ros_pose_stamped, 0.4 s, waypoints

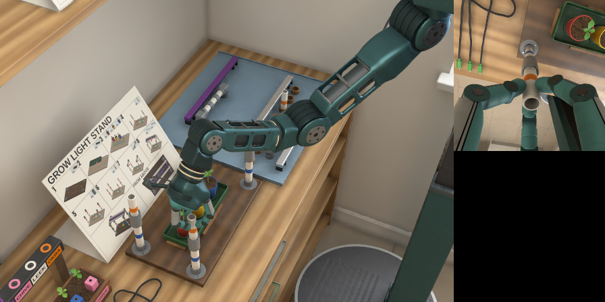R 410 497 235, -1 -2 -100, -22 -97 2, 15, tips 0 -13 152, 15 8 152, -15 8 152. Base. Camera -64 1197 1327, 33 -62 -71, -88 -47 0
pose: {position: {x: 0.4096, y: 0.4965, z: 0.2349}, orientation: {x: 0.994, y: -0.113, z: -0.004, w: 0.010}}
gripper: {position: 0.0146}
thumb: {thumb_x: 0.0000, thumb_y: -0.0131, thumb_z: 0.1518}
index: {index_x: 0.0145, index_y: 0.0084, index_z: 0.1522}
middle: {middle_x: -0.0146, middle_y: 0.0084, middle_z: 0.1517}
base: {forward: 0.0000, left: 0.0000, turn_left: 0.000}

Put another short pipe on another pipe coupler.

pose: {position: {x: 0.4096, y: 0.4965, z: 0.2249}, orientation: {x: 0.994, y: -0.113, z: -0.001, w: 0.007}}
gripper: {position: 0.0002}
thumb: {thumb_x: 0.0000, thumb_y: 0.0009, thumb_z: 0.1446}
index: {index_x: -0.0045, index_y: -0.0006, index_z: 0.1412}
middle: {middle_x: 0.0043, middle_y: -0.0025, middle_z: 0.1399}
